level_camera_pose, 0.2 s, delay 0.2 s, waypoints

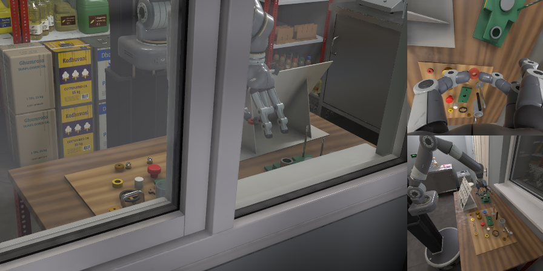R 179 645 1483, 6 100 -8, 60 -10 -80, 16, tips 0 -23 158, 30 101 174, 0 17 161, -30 101 174. Base. Camera 1641, 2 43 90, 100 -6 0
R545661621506600492560490420016t500500500i500500500m500500500r500500500 B500500500

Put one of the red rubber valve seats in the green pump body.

R568660625507599493568490428002t500502499m500494496
